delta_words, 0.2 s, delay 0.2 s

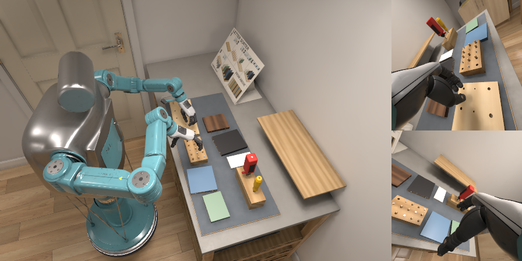R -41 963 697, 0 100 0, 100 0 -4, 96, tips 15 -12 123, 21 106 124, 4 106 125. L -39 1132 982, 0 100 1, -77 0 64, 15, tips 15 -32 124, 24 -62 126, 7 -62 125. Base. Camera 1219, 0 78 63, 100 0 0

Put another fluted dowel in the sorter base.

R right 0 tipaway 0 L up 3 near 99 tipaway 0 open 1t500500500i500500500m500500500
